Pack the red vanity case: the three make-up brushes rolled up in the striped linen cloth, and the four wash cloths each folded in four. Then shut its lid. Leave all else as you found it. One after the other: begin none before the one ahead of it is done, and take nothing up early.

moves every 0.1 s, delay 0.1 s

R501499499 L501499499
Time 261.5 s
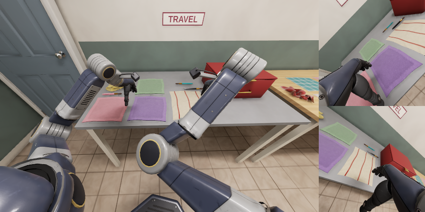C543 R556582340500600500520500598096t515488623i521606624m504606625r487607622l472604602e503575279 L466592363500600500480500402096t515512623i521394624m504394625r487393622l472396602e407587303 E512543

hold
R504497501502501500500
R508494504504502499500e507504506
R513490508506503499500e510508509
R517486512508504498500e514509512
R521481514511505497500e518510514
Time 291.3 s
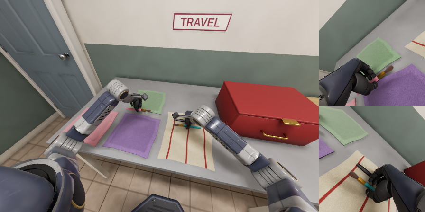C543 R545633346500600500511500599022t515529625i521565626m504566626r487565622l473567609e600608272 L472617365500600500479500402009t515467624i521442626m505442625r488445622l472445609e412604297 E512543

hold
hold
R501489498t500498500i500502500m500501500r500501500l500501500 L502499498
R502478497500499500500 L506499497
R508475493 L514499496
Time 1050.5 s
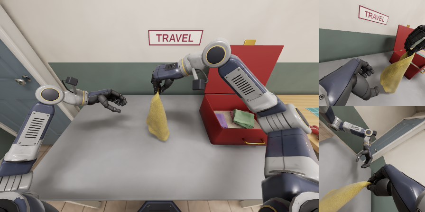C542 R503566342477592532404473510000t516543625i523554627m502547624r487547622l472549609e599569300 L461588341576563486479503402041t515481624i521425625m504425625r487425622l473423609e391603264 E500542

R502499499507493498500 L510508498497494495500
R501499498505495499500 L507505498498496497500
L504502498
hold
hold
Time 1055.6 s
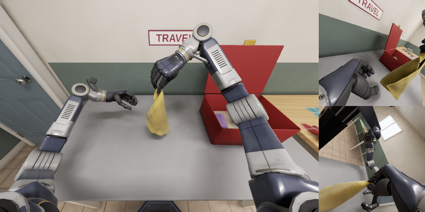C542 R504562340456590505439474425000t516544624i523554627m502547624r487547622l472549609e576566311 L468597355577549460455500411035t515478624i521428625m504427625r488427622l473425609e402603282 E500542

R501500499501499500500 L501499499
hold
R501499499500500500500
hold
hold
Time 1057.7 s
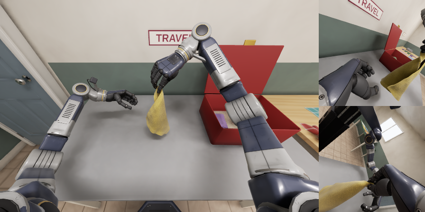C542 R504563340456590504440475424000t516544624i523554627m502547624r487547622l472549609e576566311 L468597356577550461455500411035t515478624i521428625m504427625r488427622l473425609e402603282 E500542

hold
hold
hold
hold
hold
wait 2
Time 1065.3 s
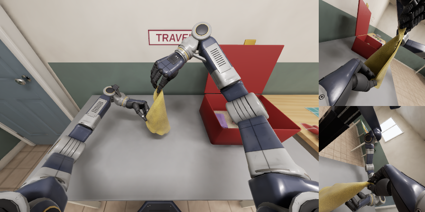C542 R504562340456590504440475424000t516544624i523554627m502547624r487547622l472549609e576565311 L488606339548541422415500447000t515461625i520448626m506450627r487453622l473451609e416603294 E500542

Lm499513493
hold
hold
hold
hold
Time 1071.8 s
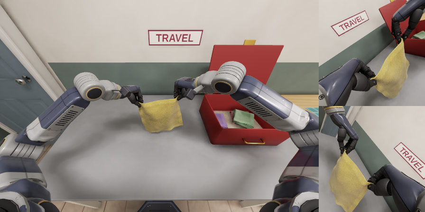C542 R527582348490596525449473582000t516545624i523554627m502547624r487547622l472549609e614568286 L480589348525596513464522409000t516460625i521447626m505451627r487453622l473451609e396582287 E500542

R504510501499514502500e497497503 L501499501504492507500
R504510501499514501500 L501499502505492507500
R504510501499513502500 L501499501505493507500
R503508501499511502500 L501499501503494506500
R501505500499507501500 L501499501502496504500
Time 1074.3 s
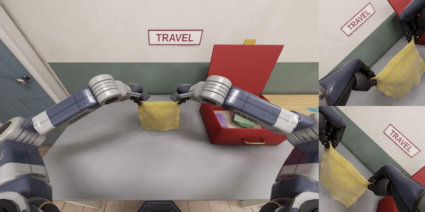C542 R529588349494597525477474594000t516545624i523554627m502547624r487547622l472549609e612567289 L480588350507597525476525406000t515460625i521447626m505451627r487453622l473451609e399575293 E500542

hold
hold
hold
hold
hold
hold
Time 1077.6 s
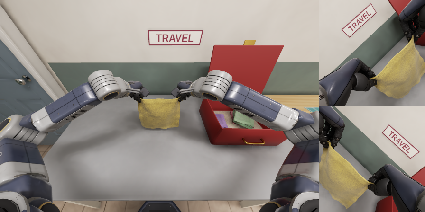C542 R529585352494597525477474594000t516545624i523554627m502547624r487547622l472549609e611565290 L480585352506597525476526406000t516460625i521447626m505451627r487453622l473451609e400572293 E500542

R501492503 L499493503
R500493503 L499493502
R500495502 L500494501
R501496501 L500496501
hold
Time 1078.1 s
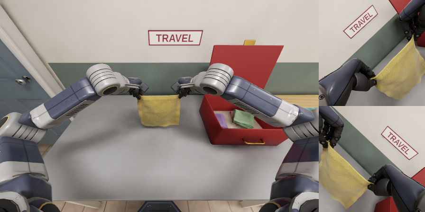C542 R530582354494597525477474594000t516545624i523554627m502547624r487547622l472549609e610564291 L479582354507597525476526406000t516460625i521447626m505451627r487453622l473451609e400570294 E500542

hold
R500499499
hold
hold
hold
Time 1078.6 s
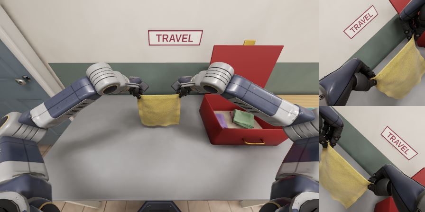C542 R530582354494597525477474594000t516545624i523554627m502547624r487547622l472549609e610564291 L479582354507597525476526406000t516460625i521447626m505451627r487453622l473451609e400570294 E500542

hold
hold
hold
hold
hold
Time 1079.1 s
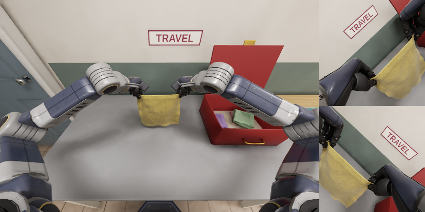C542 R530582354494597525477474594000t516545624i523554627m502547624r487547622l472549609e610564291 L479582354507597525476526406000t516460625i521447626m505451627r487453622l473451609e400570294 E500542

hold
hold
hold
hold
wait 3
R500504501e500500500 L500503501
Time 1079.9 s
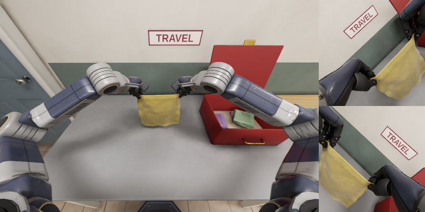C542 R530582354494597525477474594000t516545624i523554627m502547624r487547622l472549609e610564291 L479582354507597525476526406000t516460625i521447626m505451627r487453622l473451609e400570294 E500542

R500508503500500499500e501502500 L500507504
R500512504e500506501 L500512504
R500515503e500508501 L500515503
R500516501 L499515502
R500515498 L499514499
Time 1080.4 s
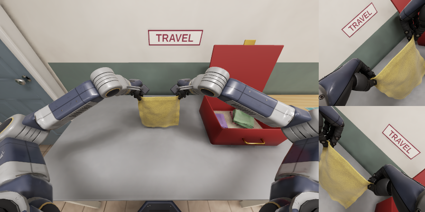C542 R530587356494597525477474594000t516545624i523554627m502547624r487547622l472549609e610566290 L479587356507597525476526406000t516460625i521447626m505451627r487453622l473451609e400574293 E500542

R500515494 L500514494
R500514491 L501514490
R500512488 L500513488e498506495
R500511486 L500511486500499501500e495502495
R500509485 L500509485e497505496
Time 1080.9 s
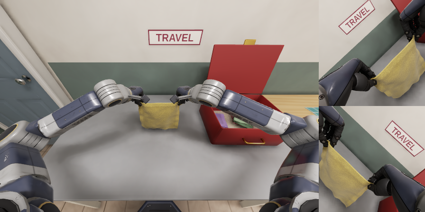C542 R530596352494597525477474594000t516545624i523555627m502547624r487547622l472549609e612571288 L479595352506597525476526406000t516460625i521447626m505451627r487453622l473451609e398579291 E500542

R501509484 L500509484e496507495
R500509484 L500509485
R500509485 L500509485
R500509485 L500509484
R500509485 L500509484
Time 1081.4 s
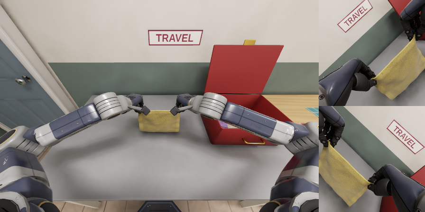C542 R530601344494597525477474594000t516545624i523555627m502547624r487547622l472549609e614575285 L479601344506597525477526406000t516460625i521447626m505451627r487453622l473451609e397583288 E500542

R500509485e504504495 L500510485
R500510485e504503495 L500510486
R500511486 L500510487
R500511487 L500511487
R500511487 L500512486
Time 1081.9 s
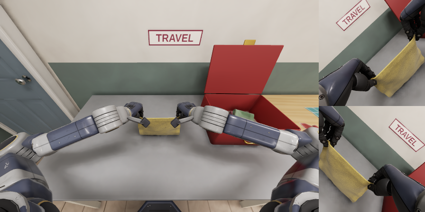C542 R530607337494597525477474594000t516545624i523555627m502547624r487547622l472549609e616578283 L479607337506597525477526406000t516460625i521447626m505451627r487453622l473451609e395587285 E500542

R500512487 L500512487
R500512487 L500512487
R500512487 L500512487e497506493
R500512488 L500512488e497506493
R500513488 L500513489e497509492
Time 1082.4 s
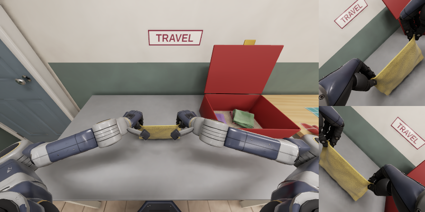C542 R530614330494597525477474594000t516545624i523555627m502547624r487547622l472549609e617584279 L479614330506597525477526406000t516460625i521447626m505451627r487453622l473451609e394592281 E500542

R500513489 L500513489e498509492
R500513489 L500513489e498508492
R500514489 L500513489e497509491
R500513490 L500513489e498508491
R500510492 L500511491e498505493
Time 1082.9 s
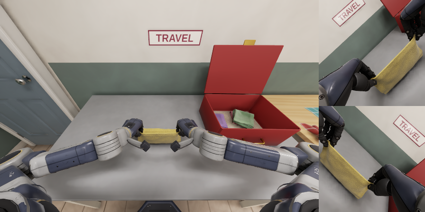C542 R530622325494597525477474594000t516545624i523555627m502547624r487547622l472549609e617589276 L479621325506597525477526406000t516460625i521447626m505451627r487453622l473451609e393596276 E500542

R500507494 L500507494
R500504496 L500504497
L500501499
hold
hold
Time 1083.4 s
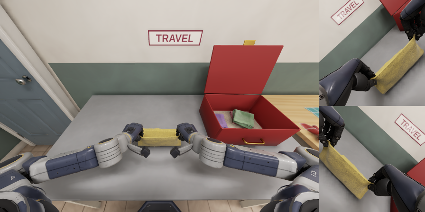C542 R530625323494597525477474594000t516545624i523555627m502547624r487547622l472549609e617590275 L479625323506597525477526406000t516460625i521447626m505451627r487453622l473451609e393598274 E500542

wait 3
R500501503499500500500 L500500503499500500500
R500502507498500500500 L500502507498501500500
R500503511497500500500 L500503512498501500500
R500504513497500499500 L500504515497500500500
R500505513497500499500 L500506515496500501500
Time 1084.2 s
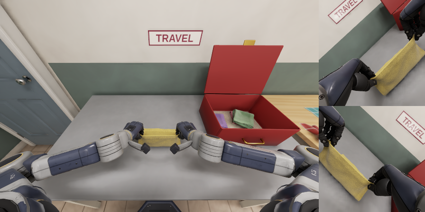C542 R530626327495598522477478595000t516545624i523555627m502547624r487547622l472549609e617589277 L479626327506597522476523406000t516460625i521447626m505451627r487453622l473451609e394597276 E500542

R500506513497500500500 L500506514497500501500
R500506513496500499500e498495508 L500507513497500501500
R500507512496500499500e496495509 L500507513496500501500
R499508512496501499500e495497509 L500508513496500501500
R500509512496501499500e494497509 L500509513496500501500
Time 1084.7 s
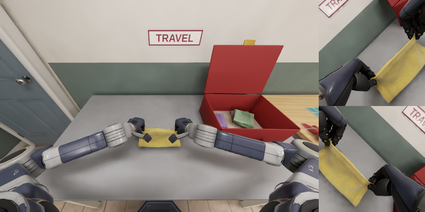C542 R530630334496599514476485596000t516545624i523555627m502547624r487547622l472549609e614587281 L479630335504599514475515404000t516460625i521447626m505451627r487453622l473451609e396595280 E500542

R500510511496500499500 L500510513496500501500
R500510510496500499500 L500510512496500501500e505496509
R500510510496500499500 L500510511496500501500
R500511510495500499500 L501511510495500501500
R499512508495500499500 L500512510495500501500
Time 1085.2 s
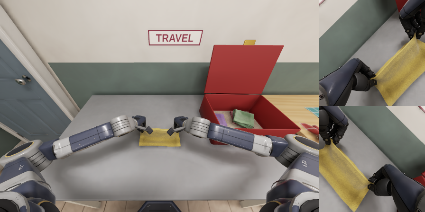C542 R530636340498600506476494597000t516545624i523555627m502547624r487547622l472549609e612586285 L479636342502600506475506403000t516460625i521447626m505451627r487453622l473451609e399594285 E500542

R500513508496500499500 L500512509496500501500
R500513507496500499500 L500513508497500501500
R499513506496500499500 L501513508496500501500
R499514506496500499500 L500514507496500501500
R500514505496500499500 L500514506496500501500e506500506
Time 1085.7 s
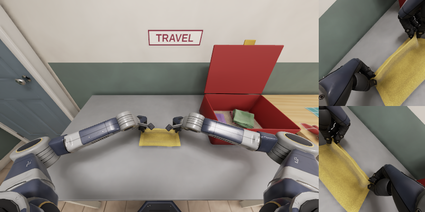C542 R530643344500600497476503597000t516546624i523555627m502547624r487547622l472549609e608588288 L479643347499600497475497403000t516460625i521447626m505451627r487453622l473451609e402595288 E500542

R500511503497500499500 L500511504e505499505
R500507501 L500507503499500500500
R500503500 L500504500499500500500
hold
hold
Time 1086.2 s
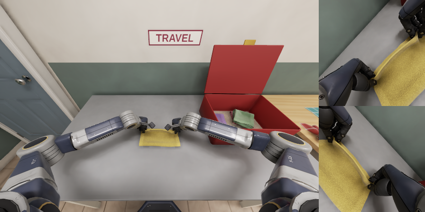C542 R530648346501600493476507597000t516546624i523555627m502547624r487547622l472549609e607589288 L479648349499600493475493403000t516460625i521447626m505451627r487453622l473451609e404595289 E500542

hold
R500500500t503528485i496477490m502495497r500502500l500502500 Lt504467483i498519491m500510494r500499500l499498500
Rt501511494i497492497m502503500r500509501l497508501 Lt502484492i499506496m499499497r499492500l498492501
Rt500490500i498506499m501513501r499515501l499516501 Lt500505498i500490500m498487500r500485500l498484501
Rt500482501i499508498m500513500r500516500l500517500 Lt499513499i499487499m498484499r500483500l500483500
Rt500479501i499512498m500514501r501511499 Lt499516501i499488499m499484500l501489499
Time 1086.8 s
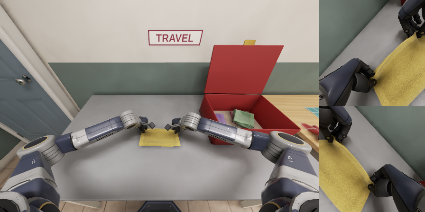C542 R530648346501600493476507597002t516541623i522561627m503555623r486560622l471563610e607589289 L479648349499600493475493403007t516462623i521440626m504441626r487440622l471438610e404595289 E500542

Rt498480501i499509498m501517502r501507499l501506499 Lt499512501m500492499r500493500l501494499
Rt499494500i499507498m502514502 Lt500504501i500498500m500498500
Rt500501500m502511501
Ri499499499 Lt500499500
Ri499496499m501505501
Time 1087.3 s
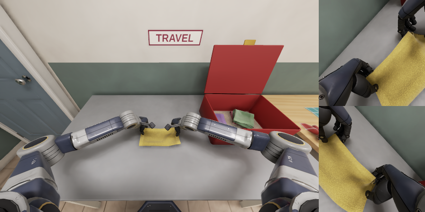C542 R530648346501600493476507597030t515527624i521574625m505570624r487567621l472569609e607589289 L479648349499600493475493403024t515473624i521433625m504433625r487433622l472432609e403595289 E500542

Ri499494500m500504502
Ri499492500m500503502
Ri499490500m500502502
Ri499490499m500502502
Ri499490499m500502502
Ri499490498
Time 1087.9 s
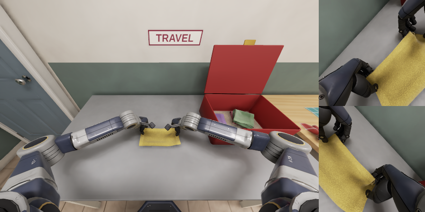C542 R530648346501600493476507597026t515527624i521569626m504567625r487567621l472569609e607589289 L479648349499600493475493403024t515473624i521433625m504433625r487433622l472432609e403595289 E500542

R500497499m500503502 L500497500
R500491499i499491498e501492503 L500491500501500500500
R501484500501500500500 L499485501
R501479501502500500500 L498480501502500500500
R501478500502498500500 L498478500503500500500
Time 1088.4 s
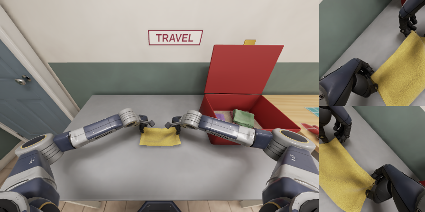C542 R530642346501600495476505597022t515527624i521563625m504567626r487567621l472569609e608586289 L479642350499600495475495403024t515473624i521433625m504433625r487433622l472432609e403593290 E500542

R500480499502492501500i499497499m500503500 L496478498503500499500
R499482498502488501500i500499500 L493478498504500499500e492491496
R499483498501486500500i500502501 L490479496504501499500e489490493
R499483497501485500500i500503501m500500499 L488480494504501499500
R499484496501485501500i500503501m500498499 L486481494504501499500
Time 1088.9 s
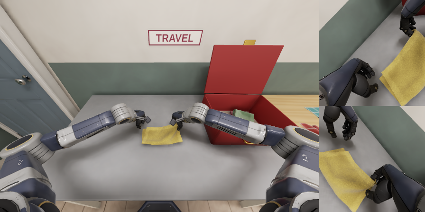C542 R530632346501600498456502590024t515527624i520562625m504570626r487567621l472569609e611580287 L475631349500600503474503403024t515473624i521433625m504433625r487433622l472432609e397588286 E500542

R499486496501485501500i500504501e507490495 L484482493503501499500
R499488496500485501500m501497499 L483482492503501499500
R499489496500485501500i501504501m501496499 L484483492504501499500
R498491496501485501500i501504500 L485485492504501499500
R497493496501485500500i501505500m500495498 L486485492503501499500
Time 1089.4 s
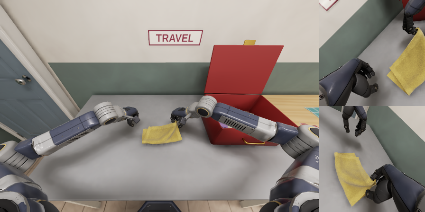C542 R529626344500600500432500573024t515527624i521564625m504569626r487567621l472569609e614577285 L466621345503600510473510404024t515473624i521433625m504433625r487433622l472432609e390587276 E500542

R497494496500485500500m500495498 L486485492503502499500e489494483
R497494497500484501500i500505501m500495499 L487486491503502499500e490494483
R496495496500484501500 L487487491503501499500e490496482
R495495496500485501500i499500500m500500501 L487487490503501499500
R494495496500485500500i500498500m500502501 L487488489502501499500
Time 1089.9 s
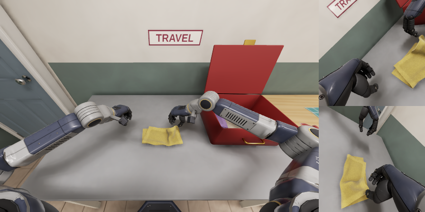C542 R527623343499600499413499550024t515527624i521569626m504564625r487567621l472569609e613578286 L459614341505599515470516406024t515473624i521433625m504433625r487433622l472432609e384584266 E500542

R494496496501485500500i500497500e494500507 L486488489502501499500
R494496496501485501500 L486488489503502499500
R493497496500485501500 L487489488503502499500
R492497496500485500500 L488490487503501499500
R492497496500485500500 L487490488503501499500
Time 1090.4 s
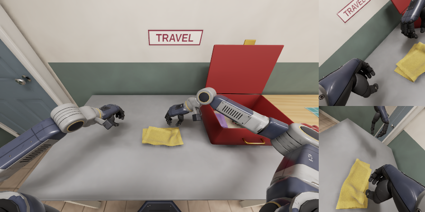C542 R523621341498600500403498522024t515527624i521566626m504566625r487567621l472569609e609579290 L451607335507598520468522408024t515473624i521433625m504433625r487433622l472432609e380584253 E500542

R492498496500485501500 L486491487503501499500
R492499496500487501500 L488493488502501499500
R494499496500490500500 L492495490502501500500e499498483
R497499498500494500500 L495497494501501500500
L498498497
